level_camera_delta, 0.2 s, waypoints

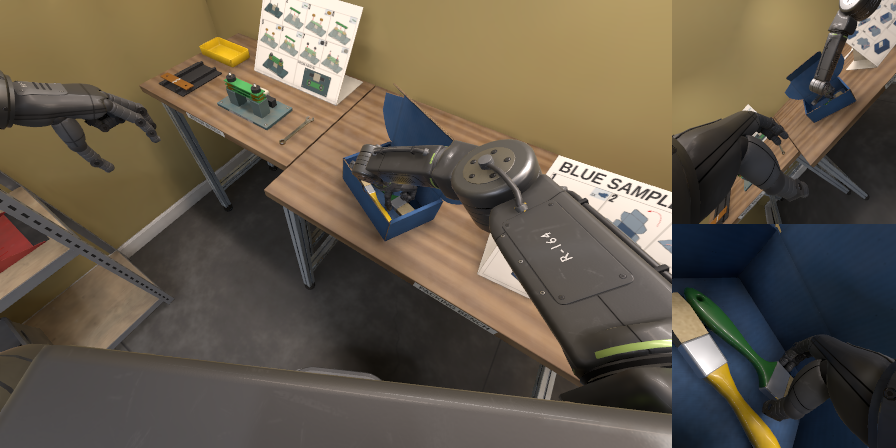R 174 608 459, 13 97 -20, 83 0 55, 49, tips 12 8 104, 20 70 105, 6 70 106, -9 34 53, -18 33 47. L -297 273 301, 13 98 12, -70 18 -69, 60, tips 12 -3 105, 20 -75 106, 5 -76 106, -8 -34 55, -18 -33 50. Base. Head 6 57. Camera 626, 0 84 54, 100 0 0

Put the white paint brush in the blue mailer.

R500500500500500500501t500499500i500500500m500500500r500500502l501499501 L500500500500501501499t500499500i500500500m500500500r500500499l500500499 B499501500
